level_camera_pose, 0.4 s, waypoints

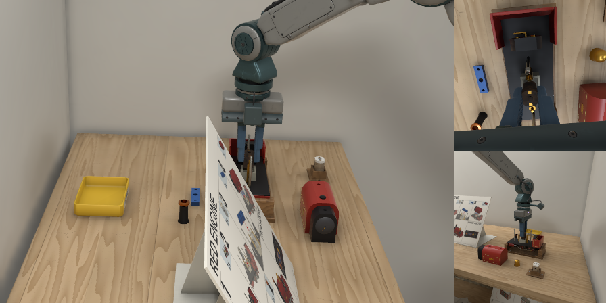R 69 583 1312, 0 100 0, 100 0 2, 18. Camera 1499, 2 40 91, 100 -5 0
R517646578500600500600500502018

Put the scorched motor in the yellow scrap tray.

R505636577488599503599512494009
